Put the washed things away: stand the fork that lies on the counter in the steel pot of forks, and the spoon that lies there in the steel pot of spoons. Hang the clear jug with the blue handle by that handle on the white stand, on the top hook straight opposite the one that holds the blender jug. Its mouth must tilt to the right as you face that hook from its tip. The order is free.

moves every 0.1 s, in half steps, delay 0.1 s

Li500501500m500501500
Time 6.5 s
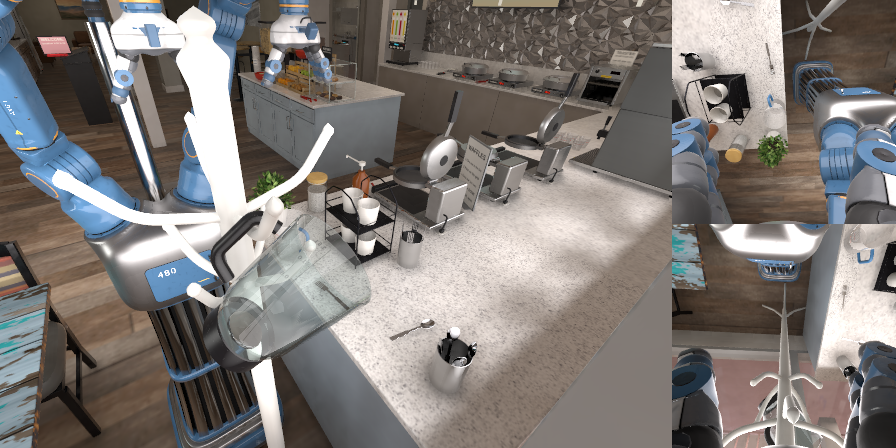C534 R421531399500600500583500556115t500428616i515570617m485570617e350507396 L477531441500600500417500444115t500572616i515429617m485429617e425505490

R494500496499498498500 L502510499t500497500i500502500m500502500
R488500489501492497500 L508526499498500501500t500494503i500505502m500505502
R476502479503486495500 L514552497496498501500t500499500i500502500m500502500
R461502467502480493500 L521580495494498502500t500496501i500502501m500502501
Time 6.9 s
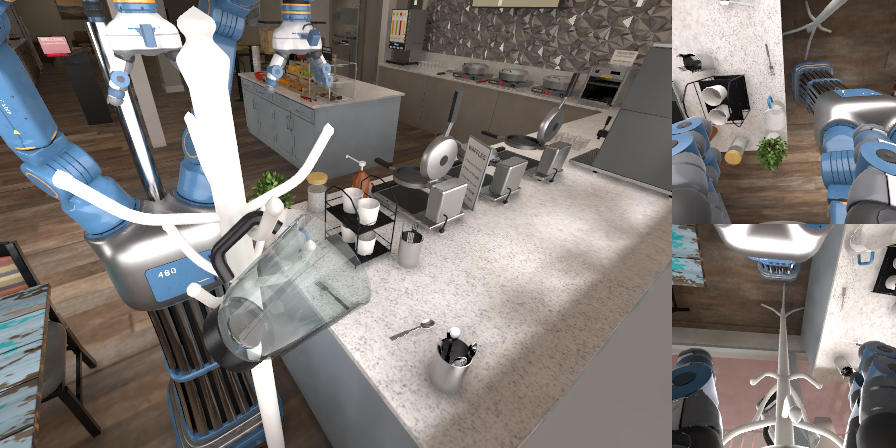C534 R419531397502600501581498559115t500428616i515570617m485570617e348507396 L479535441500600499417499444114t500569617i515432618m485432618e425505490

R455502460501476491500 L526594496494498502500t500492503i500506502m500506502
R452502459503474489500 L528598495494498502500t500500499i500501499m500501499
R452502459503472489500 L530602494494498502500t500496498i500506499m500506499
R454502458501472489500 L530602494494498502500t500495499i500503500m500503500
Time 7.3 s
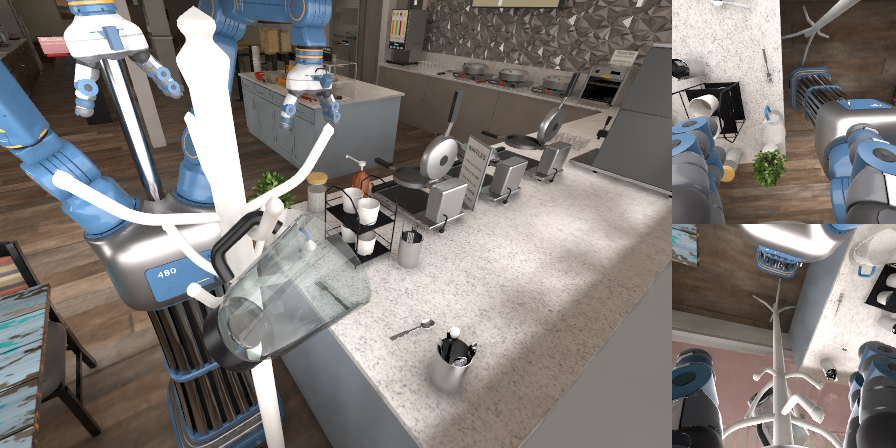C534 R409532389509600504568491573115t500428616i515570617m485570617e335505396 L484556439498600495418495443107t500565618i515436619m485436619e425505491

R454504458499474490500 L530600494494498502500t500491502i500506502m500506502
R454504456499474490500 L530600494492498503500t500501499i500500499m500500499
R454502456499474490500 L530602494492498503500t500498499i500505499m500505499
R454502458498474488500 L530602494494498502500t500494498i500507498m500507498
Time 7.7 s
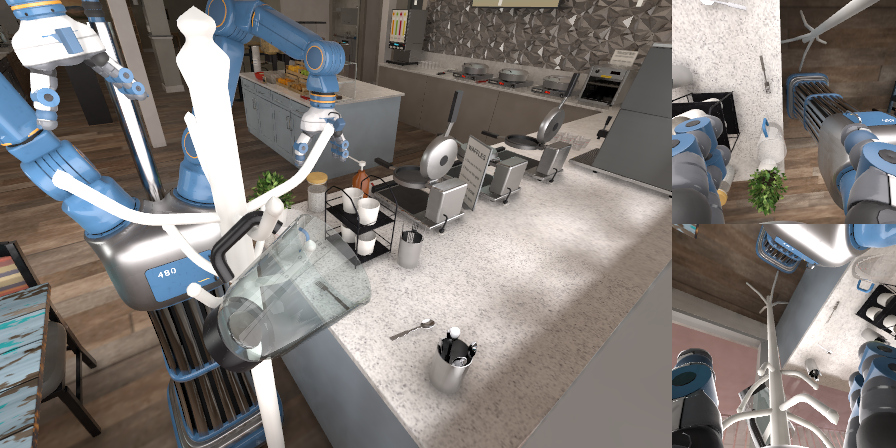C534 R399533379516598506550486585115t500428616i515570617m485570617e323505401 L491579438495599490419490442098t500560618i515440619m485440619e432506487

R454502458498474488500 L530600494494498502500t500492499i500509499m500509499
R454502458498474488500 L530600494494496502500t500491499i500509499m500509499
R452504459496474489500 L531598492496496501500t500496500i500502500m500502500
R452504457496474489500 L534598489497494499500t500491500i500508500m500508500
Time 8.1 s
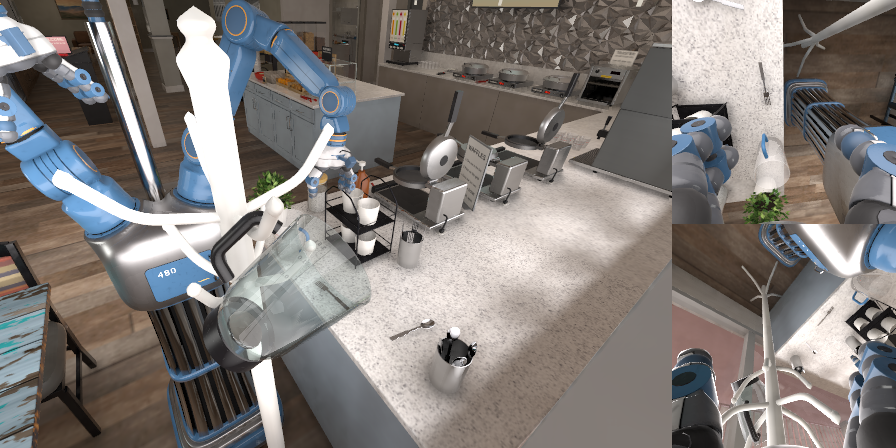C534 R389533370524597509531484594115t500428616i515570617m485570617e316505406 L498602436493599487421486441081t500553616i515449617m485449617e443510481

R454504456496474489500 L537596485499492496500t500498500i500502500m500502500
R454504458496476489500 L538592481500490494500t500496500i500505500m500505500
R454502458496476487500 L541590478501486491500t500496500i500505500m500505500
R454502456494474487500 L542588475503484491500t500495500i500505500m500505500
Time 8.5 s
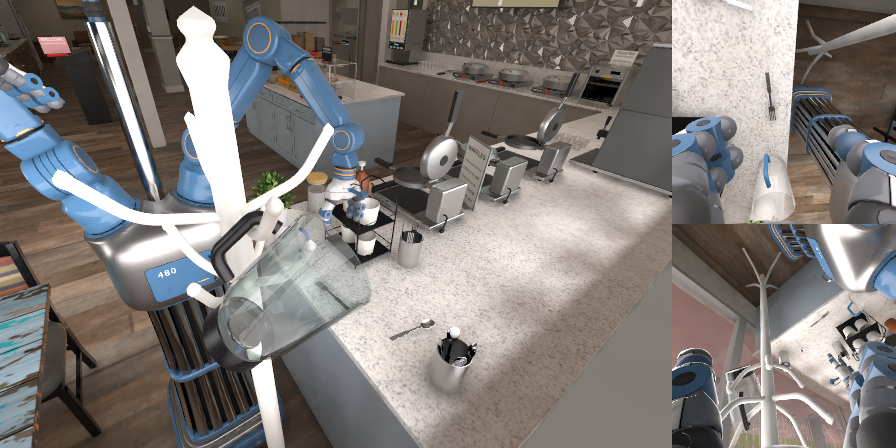C534 R379534360532594511511485598115t500428616i515570617m485570617e312505409 L506623433496599486425488435073t500548616i515453618m485453618e457517473

R454504458494474487500 L544586473504482488500t500491500i500510500m500510500
R454504458494476487500 L546584468504480486500t500495499i500504499m500504499
R454504456494476487500 L549582464506478485500t500488497i500510498m500510498
R452504457493476485500 L553580463507476483500t500496500i500503500m500503500
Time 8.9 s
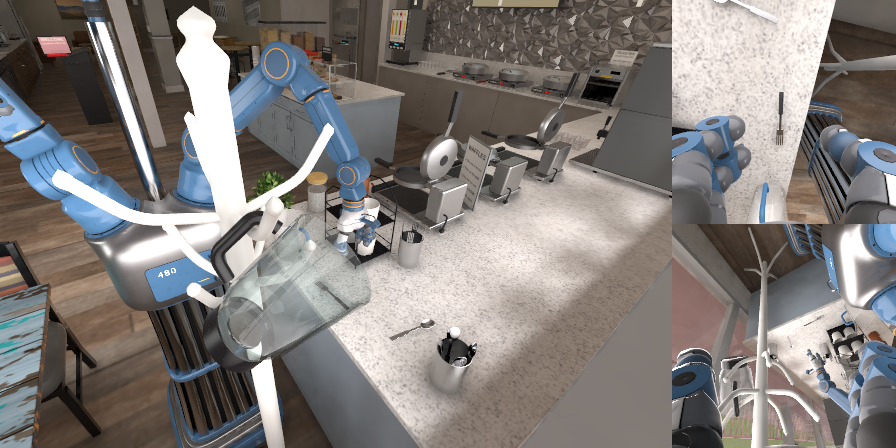C534 R367535349540591514488490599115t500428616i515570617m485570617e311506408 L517644426508599491436498423057t500540616i515461617m485461617e470532458

R461502467494482489500 L544562468505480484500t500495500i500504500m500504500
R478500480496490495500 L527534478503486489500t500496501i500504501m500504501
R487500492497494497500 L516518486501490491500
R489500497497494497500 L513516489502492493500t500496500i500504500m500504500
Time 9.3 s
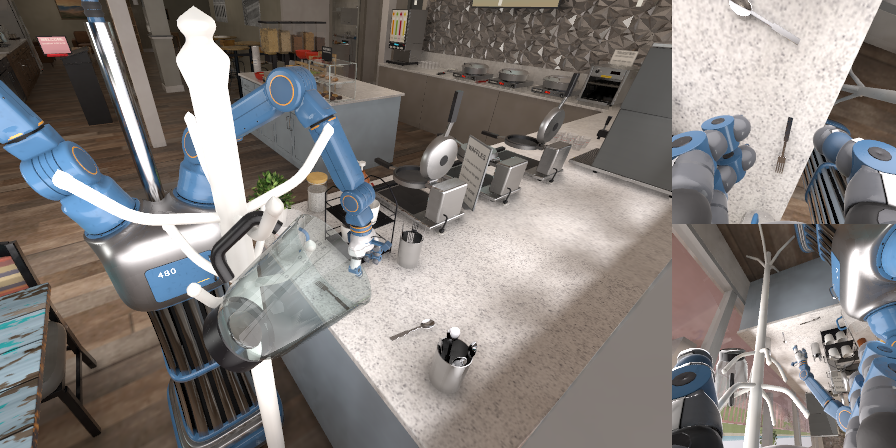C534 R362536344543589515478494597115t500428616i515570617m485570617e311506406 L524654421516599495445505417048t500535616i515465617m485465617e473539448

R489500493497494497500 L513516489502494493500t500499500
R490500489497496497500 L513516489502494493500t500494498i500505499m500505499
R490500489499496496500 L513518489502494493500t500499500i500502500m500502500
R489500491499494496500e490506489 L513516489502492493500t500496499i500503499m500503499
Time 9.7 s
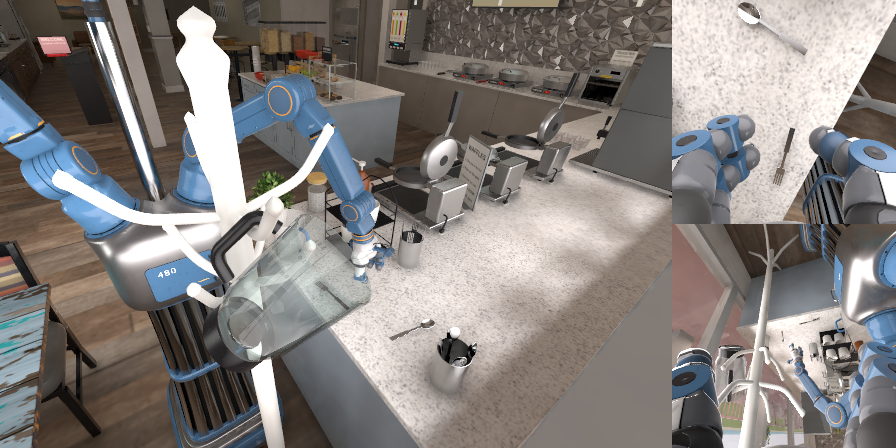C534 R359536342546588515473497596115t500428616i515570617m485570617e311506405 L527658418522598497450509414039t500530615i515469617m485469617e473544441

R489502493e485508486 L510516492501492496500t500501501i500501501m500501501
R494500496499496498500e488506489 L506508494t500497500i500502500m500502500
Re491504492 Lt500502501i500500501m500500501
hold
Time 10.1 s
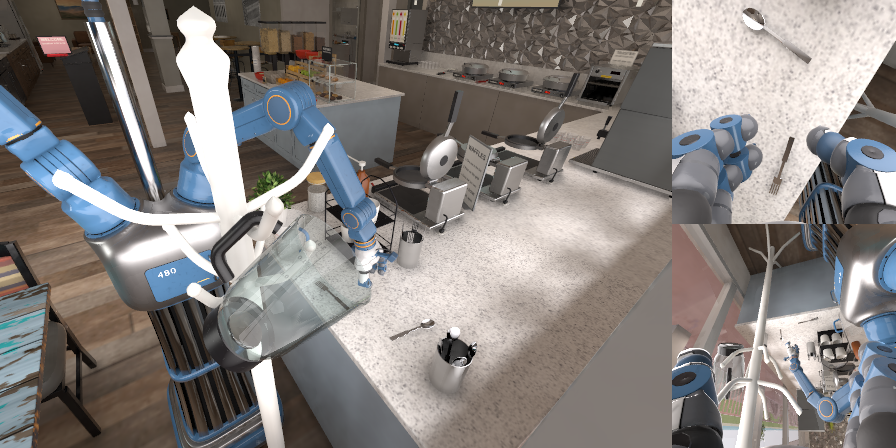C534 R358536340546587516471498596115t500428616i515570617m485570617e309507403 L529660417524597498453510412037t500530615i515470617m485470617e473546438

Re491504497
hold
Re488506496 L498500501
hold
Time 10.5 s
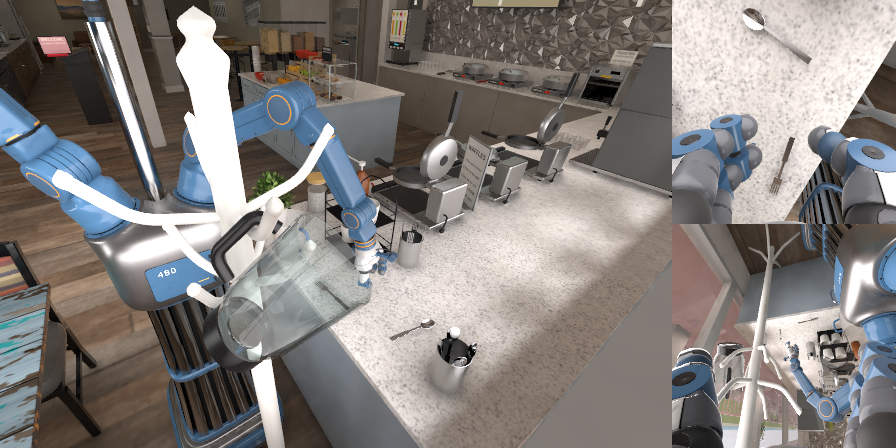C534 R358536340546587516471498596115t500428616i515570617m485570617e307508402 L529660417524597498453510412039t500532616i515469618m485469618e473546438

Re485508492
Re480512490
R501500502e479512488
Re478514486
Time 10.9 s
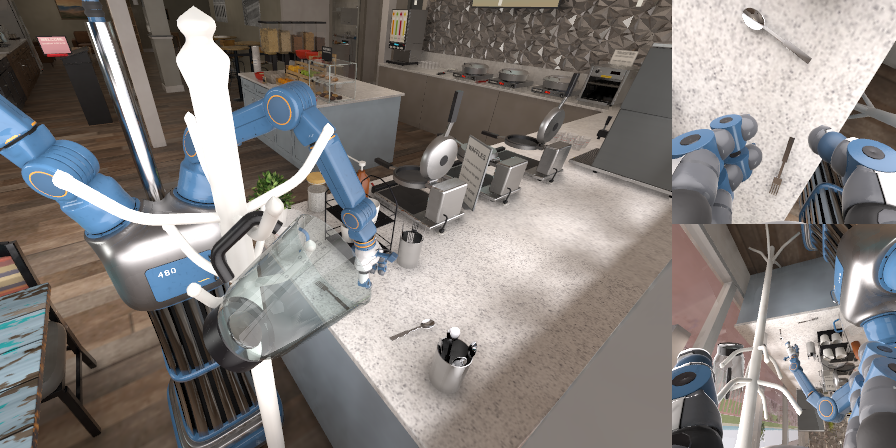C534 R358536341546587516471498596115t500428616i515570617m485570617e303510400 L529660417524597498453510412040t500532616i515469618m485469618e473546438

Re475518483
Re471522478
Re468526475
Re468530468
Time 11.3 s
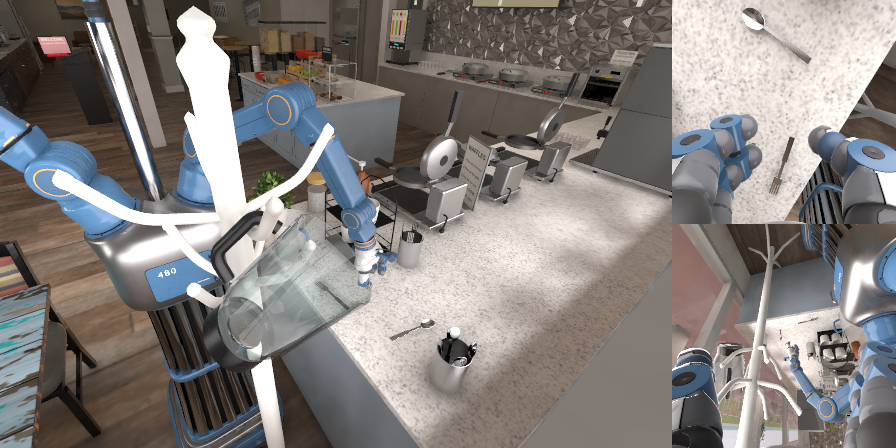C534 R358536341546587516471498596115t500428616i515570617m485570617e297515395 L529660417524597498453510412040t500532616i515469618m485469618e473547438

Re470532466
Re471534463
Re474538460
R497500497498498501500e479538463 L512514492503494495500t500498499i500502499m500502499
